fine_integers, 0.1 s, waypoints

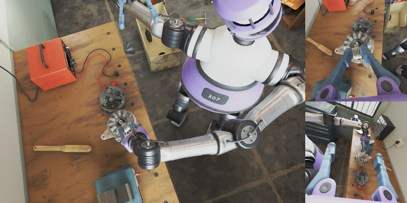R 191 -330 453, 71 58 -39, 65 -75 7, 100. L 480 -274 196, -32 -68 -66, -91 42 0, 20. Camera 603 -54 977, -31 -20 -93, -43 90 -5
19100,-33012,45333,-22055,-8823,-14976,10000,48025,-27368,19632,12685,-19915,5779,2023

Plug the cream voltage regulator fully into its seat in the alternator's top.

19100,-33012,45342,-22053,-8824,-14975,10000,48083,-27374,18694,12767,-19875,5803,36
